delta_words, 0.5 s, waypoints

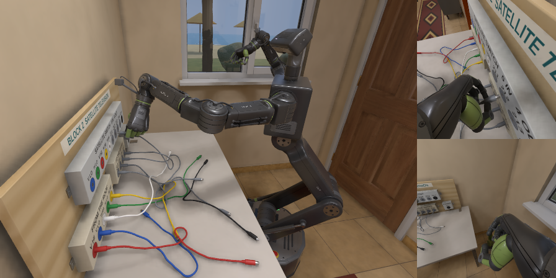R 180 168 1323, -23 82 -52, -91 1 41, 10, tips 17 29 107, 17 65 108, 7 44 74, -10 40 66, -21 40 59. L -314 373 751, -52 82 23, -19 -38 91, 1, tips 19 -35 106, 20 -56 108, 6 -45 63, -10 -43 56, -22 -42 51. Base. Camera 574, 1 45 89, 100 -3 0

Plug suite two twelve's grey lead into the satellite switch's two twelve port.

R right 0 tipaway 0 open 1t501500500i500500500m500500500l500500500 L left 10 down 2 near 3 tipright 2 close 1t501492496i501508496m500500500r499500500l501501500 B500500500
